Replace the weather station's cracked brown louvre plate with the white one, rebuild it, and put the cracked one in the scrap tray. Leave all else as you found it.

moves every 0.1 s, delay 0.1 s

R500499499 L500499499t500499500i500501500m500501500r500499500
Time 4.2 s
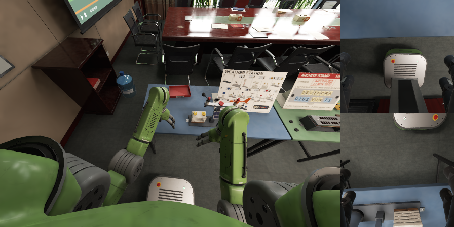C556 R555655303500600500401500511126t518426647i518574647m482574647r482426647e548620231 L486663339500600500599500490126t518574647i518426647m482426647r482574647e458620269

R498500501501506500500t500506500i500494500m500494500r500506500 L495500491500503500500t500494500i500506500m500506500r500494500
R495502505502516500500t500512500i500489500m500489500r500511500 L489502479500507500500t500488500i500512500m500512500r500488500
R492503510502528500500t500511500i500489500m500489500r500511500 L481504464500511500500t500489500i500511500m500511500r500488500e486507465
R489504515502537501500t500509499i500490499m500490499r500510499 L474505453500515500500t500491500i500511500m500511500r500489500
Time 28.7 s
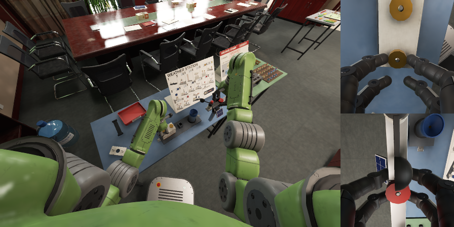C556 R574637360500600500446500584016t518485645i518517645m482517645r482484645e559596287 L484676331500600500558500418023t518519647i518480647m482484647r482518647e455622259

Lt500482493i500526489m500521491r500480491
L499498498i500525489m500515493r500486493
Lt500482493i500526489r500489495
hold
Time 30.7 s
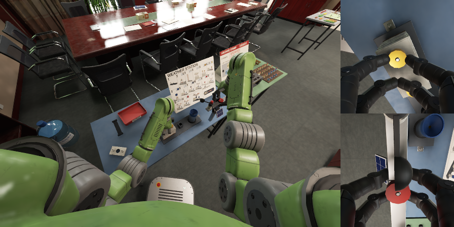C556 R574637360500600500446500584016t518485645i518517645m482517645r482484645e559596287 L492676333500600500490500600019t518518647i518482647m482495642r482507642e459635267

L495498507500439500500e502502508
L493498506500438500500e500498506
L491499504500438500500e499498504
L490499502500438500500e498500502
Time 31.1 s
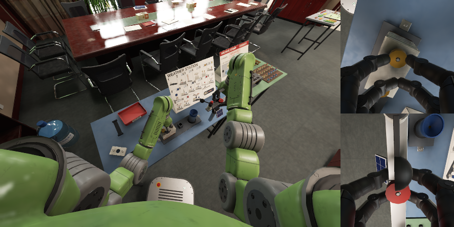C556 R574638360500600500446500584016t518485645i518517645m482517645r482484645e559596287 L490676337500600500411500545019t518518647i518483647m482495642r482507642e460637269

L490498500500438500500t500482493m500511495r500490496e498500500
L490498497500438500500e497500497
L490499495500438500500e496500496
L492499493500438500500t501483493i500522490m500509495r500491495e496500495
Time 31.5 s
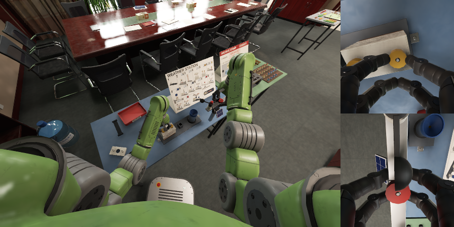C556 R574638360500600500446500584016t518485645i518517645m482517645r482484645e559596287 L485676337500600500409500459019t518518647i518483647m482496643r482507643e458637269

Re500500502 L493498492500438500500t501485494i500520492m500507497r500493497e497498493
L495498490500438500500t501486495i500518493m500505498r500495498e497499493
L497499490500440500500t500490496i500514495m500503498r500496498e497501493
L499499490500448500500t500497499i500505498m500501499r500498499e498504495
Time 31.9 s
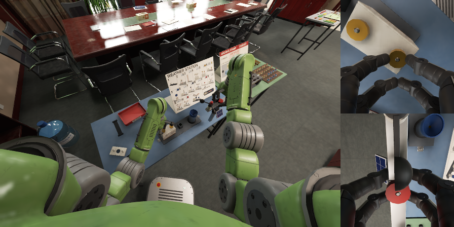C556 R574638360500600500446500584016t518485645i518517645m482517645r482484645e559597287 L483677334500600500475500403020t518518647i518482647m482495643r482507643e457637265

L500499492500459500500t500501500i500499500m500500499r500500499e499504497
L500499495500477500500t500501500m500499500r500501500
L500499498500494500500t500502500i500499500m500499500r500502500
L499499501500514500500t500502500i500499500m500498500r500502500
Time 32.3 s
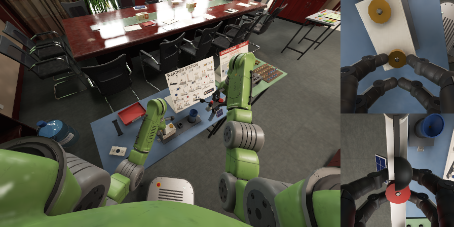C556 R574637360500600500446500584016t518485645i518517645m482517645r482484645e559597287 L483676332500600500523500403023t518519647i518480647m482494643r482509643e456638264

L499500504500530500500t500505500i500495499m500492501r500507501
L500500506500546500500m500487502r500510502
L501499508500556500500t500502500i500497500m500487503r500511503
L503499508500561500500t500500499i500499500m500491502
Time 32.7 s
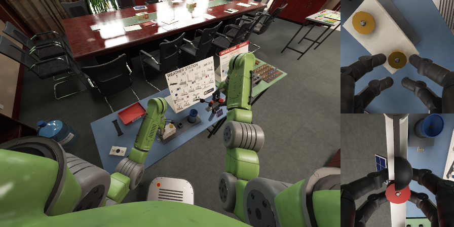C556 R574637360500600500446500584016t518485645i518517645m482517645r482484645e559597287 L483676334500600500474500404032t518524647i518476647m482485644r482516644e457636265

L505499507500562500500i500501500m500494502r500505502
L507499505500562500500
L508499503500561500500
L509499501500561500500r500501500
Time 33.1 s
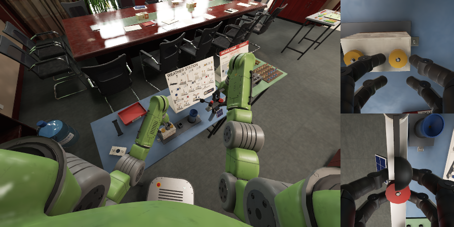C556 R574638360500600500446500584016t518485645i518517645m482517645r482484645e559597287 L485676337499600500408499460032t518524646i518476647m482477647r482522647e458632267

L510499499500562499500
L509500497500562499500
L508500495501561500500
L507499493501562500500
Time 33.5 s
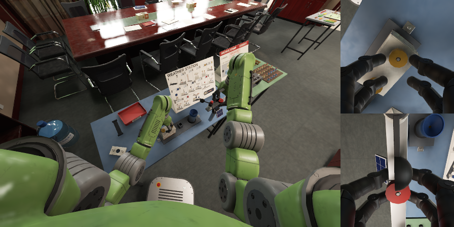C556 R574638360500600500446500584016t518485645i518517645m482517645r482484645e559597287 L490676337500600500411500546031t518524646i518476647m482478646r482523647e459629268

L506499491500562500500m500498500
L504499490500561500500m500499500
L502500489500561500500
Rt501537476 L500500489500562500500
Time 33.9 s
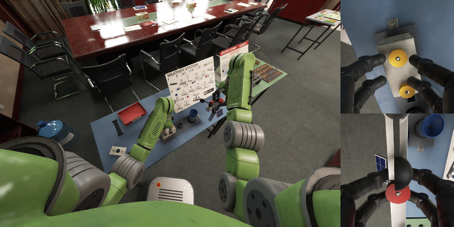C556 R574638360500600500446500584016t518485645i518517645m482517645r482484645e559597287 L492676334500600500480500598031t518524646i518476647m482476647r482523647e458625265

L498499489500562500500
L496499490500561500500e496496492
L494500491500561500500e496501493
L491500493500562500500e496503494
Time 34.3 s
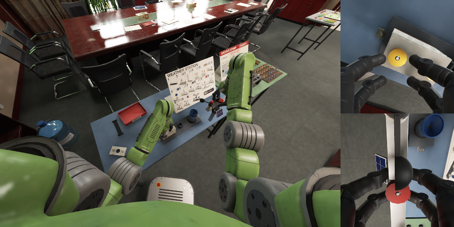C556 R574637360500600500446500584016t519485645i518517645m482517645r482484645e559596287 L491676330500600500564500577031t518524646i518476647m482476647r482523646e457623262

L490499494500562501500e497502495
L489499496500561501500e497500497
L490499498500562500500e498501498
L490500501500562500500e499499500
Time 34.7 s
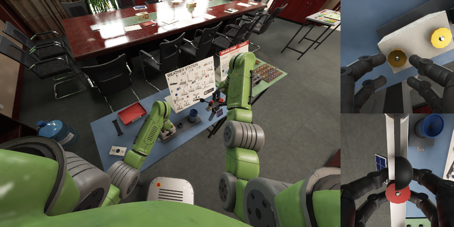C556 R574637360500600500446500584016t519485645i518517645m482517645r482484645e559596287 L487676328500600500600500498031t518524646i518476647m482476647r482523646e455623259

L491500503500560500500t500498500i500503500m500503500r500498500e499499502
L492499503500552500500t500496500i500505500m500505500r500495500e500499503
L494500503500540500500t500496500i500505500m500505500
L497499502500523500500t500496500i500505500m500505500r500495500
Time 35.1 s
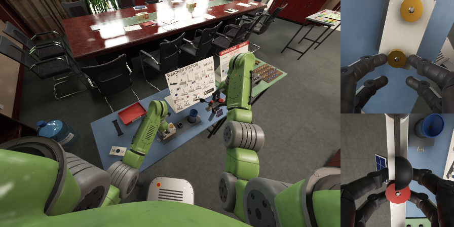C556 R574637360500600500446500584016t519485645i518517645m482517645r482484645e559596287 L484676330500600500568500427026t518521646i518479647m482480647r482520646e454623258

Lt500496500i500500499m500505500r500496500
Lt500495499i500509497m500507498r500493498
Lt500490496i500518493m500514494r500486494
L499499499500498500500t500485493i500526489m500519490r500480490
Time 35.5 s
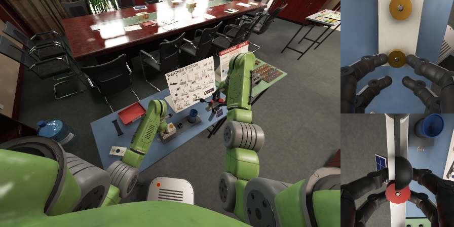C556 R574637360500600500446500584016t519485645i518517645m482517645r482484645e559596287 L484676330500600500558500419023t518519647i518480647m482486646r482514645e454622259

L501500497500485500500m500515493r500485493
L503500495500470500500t500484493i500526489m500511495r500489495
L506499494501455500500t500484494i500525490
L508499495501444500500
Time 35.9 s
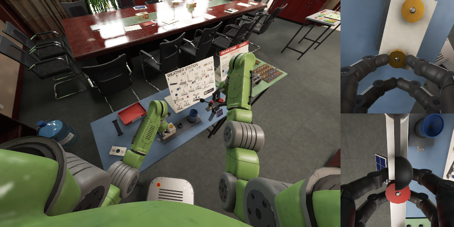C556 R574637360500600500446500584016t519485645i518517645m482517645r482484645e559596287 L484676330500600500574500433020t518518646i518482646m482494642r482506642e455623259

L509499496500439500500
L510499498500438500500
L510500501500438500500
L509500502500438499500
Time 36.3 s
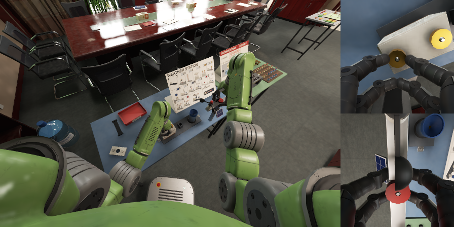C556 R574637360500600500446500584016t519485645i518517645m482517645r482484645e559596287 L488676329499600500598501522020t518517646i518482647m482494642r482506642e456628260

L508499504500439499500
L506499506500439500500
L504499508500438500500
L503500508501438500500
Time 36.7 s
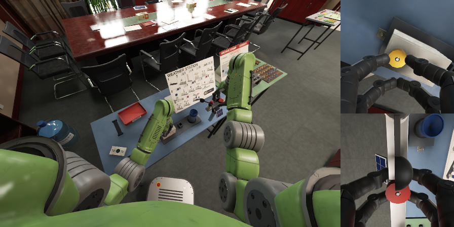C556 R574637360500600500446500584016t519485645i518517645m482517645r482484645e559596287 L492676331500600500544500590019t518518646i518482647m482494642r482506642e458632263

L500499509501438500500
L498499509500438500500
L496499508500438499500
L494499507501438500500e501504507
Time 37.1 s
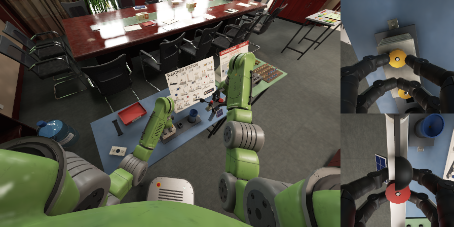C556 R574637360500600500446500584016t519485645i518517645m482517645r482484645e559596287 L492676335500600500457500591019t518518646i518482647m482494642r482506642e460636268

L493499505501439500500e499500505
L491499504500438500500e498499503
L490499501500438499500e497499502
L490499499500438500500e497499500
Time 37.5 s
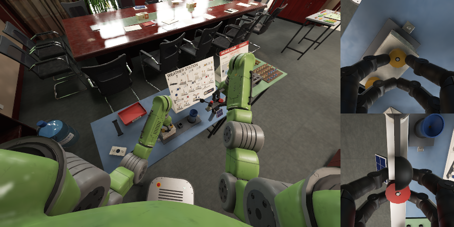C556 R574638360500600500446500584016t519485645i518517645m482517645r482484645e559597287 L489676337500600500406500534019t518518646i518483647m482494642r482506642e460637270

L490499497501438500500e497500498
L491499495501438500500e497500495
L492499493500438500500
L493500492500439500500
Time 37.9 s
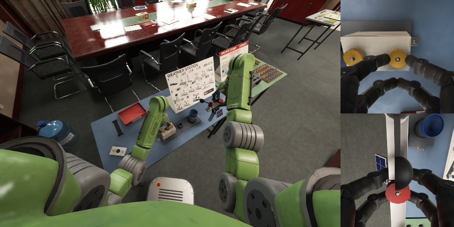C556 R574638360500600500446500584016t519485645i518517645m482517645r482484645e559597287 L484677337500600500421500439019t518518646i518483647m482494642r482506642e458637268

L495500490500438500500
L497499490500440500500t501487495i499518493m500508497r500492497
L499499491500448500500t500496499i500506498m500503499r500497499
L500499492501460500500t500501500i500499500m500499500r500501500
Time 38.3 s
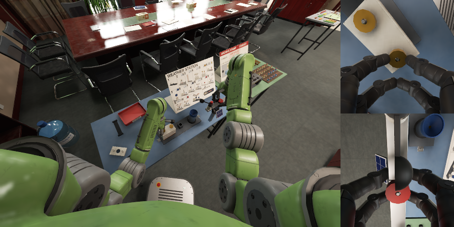C556 R574638360500600500446500584016t519485645i518517645m482517645r482484645e559597287 L483677333500600500496500400020t518518646i518482647m482494642r482506642e457641266

L500500495500477500500t500501500i500499500
L500500498500494500500t500502500i500499500m500498500r500502500
L499500501500514500500t500502500i500498500m500498500r500502500
L499499504500530500500t500505500i500496500m500493501r500507501
